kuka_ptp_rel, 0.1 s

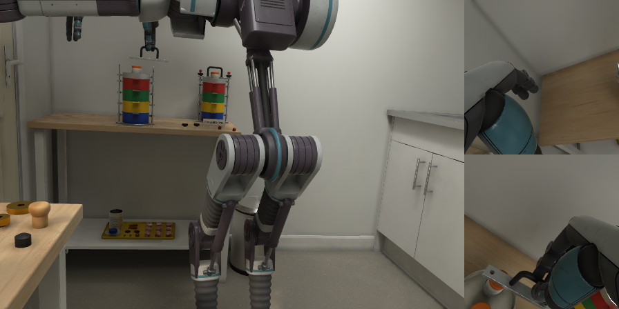R joints 126 2 -88 90 -117 95 -88, 708 252 1132, -1 0 -100, 99 -12 -1, 4, tips 22 45 153, 30 69 154, 6 70 154. L joints 2 80 46 120 72 -82 33, 573 548 1134, 0 0 -100, -98 -19 0, 119, tips 21 23 147, 30 -140 148, 6 -140 149. Torso joints 444. Base. Camera -1094 407 1023, 93 -30 -20, -29 -95 7

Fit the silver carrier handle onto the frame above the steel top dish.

R: PTP_REL {A1 -0.23, A2 -1.33, A3 -0.23, A4 -1.00, A5 -0.35, A6 -0.60, A7 0.02}
R: GRIP(0.0)
L: PTP_REL {A1 0.00, A2 0.08, A3 -0.04, A4 0.02, A5 0.00, A6 0.02, A7 0.08}
